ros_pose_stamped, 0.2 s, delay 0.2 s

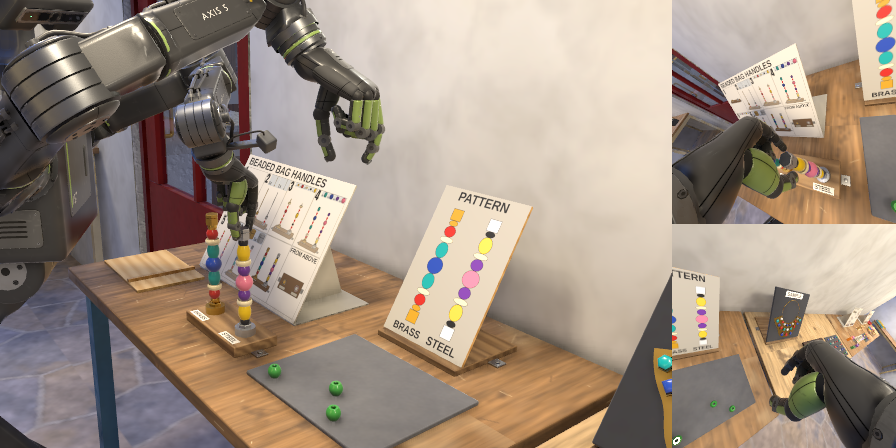R 518 -329 399, -1 0 -100, 92 -39 -1, 20, tips 15 22 125, 15 72 125, 6 43 73, -10 40 66, -21 39 59. L 380 -71 223, 1 0 -100, -43 -90 0, 20, tips 15 -22 124, 15 -72 125, 7 -43 74, -10 -40 66, -22 -39 59. Base. Camera 365 -1178 547, 15 95 -27, 99 -16 2
right_pose: {position: {x: 0.5184, y: -0.3292, z: 0.3994}, orientation: {x: -0.833, y: -0.553, z: 0.002, w: 0.003}}
right_gripper: {position: 0.0201}
right_thumb: {thumb_x: 0.0150, thumb_y: 0.0224, thumb_z: 0.1247}
right_index: {index_x: 0.0150, index_y: 0.0720, index_z: 0.1253}
right_middle: {middle_x: 0.0059, middle_y: 0.0431, middle_z: 0.0734}
right_ring: {ring_x: -0.0101, ring_y: 0.0400, ring_z: 0.0659}
right_little: {little_x: -0.0212, little_y: 0.0390, little_z: 0.0594}
left_pose: {position: {x: 0.3802, y: -0.0713, z: 0.2231}, orientation: {x: -0.975, y: 0.221, z: -0.006, w: 0.000}}
left_gripper: {position: 0.0202}
left_thumb: {thumb_x: 0.0148, thumb_y: -0.0222, thumb_z: 0.1243}
left_index: {index_x: 0.0148, index_y: -0.0717, index_z: 0.1252}
left_middle: {middle_x: 0.0065, middle_y: -0.0431, middle_z: 0.0743}
left_ring: {ring_x: -0.0100, ring_y: -0.0399, ring_z: 0.0657}
left_little: {little_x: -0.0218, little_y: -0.0393, little_z: 0.0593}
base: {forward: 0.0000, left: 0.0000, turn_left: 0.000}

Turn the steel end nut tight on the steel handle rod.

right_pose: {position: {x: 0.5190, y: -0.3284, z: 0.3995}, orientation: {x: -0.833, y: -0.553, z: 0.003, w: 0.003}}
right_thumb: {thumb_x: 0.0152, thumb_y: 0.0223, thumb_z: 0.1243}
right_index: {index_x: 0.0152, index_y: 0.0719, index_z: 0.1249}
right_middle: {middle_x: 0.0058, middle_y: 0.0433, middle_z: 0.0738}
right_ring: {ring_x: -0.0101, ring_y: 0.0401, ring_z: 0.0660}
right_little: {little_x: -0.0209, little_y: 0.0390, little_z: 0.0595}
left_pose: {position: {x: 0.3796, y: -0.0713, z: 0.2220}, orientation: {x: -0.975, y: 0.221, z: -0.005, w: 0.000}}
left_gripper: {position: 0.0156}
left_thumb: {thumb_x: 0.0148, thumb_y: -0.0272, thumb_z: 0.1243}
left_index: {index_x: 0.0148, index_y: -0.0677, index_z: 0.1252}
left_middle: {middle_x: 0.0065, middle_y: -0.0432, middle_z: 0.0746}
left_ring: {ring_x: -0.0100, ring_y: -0.0405, ring_z: 0.0651}
left_little: {little_x: -0.0216, little_y: -0.0394, little_z: 0.0593}
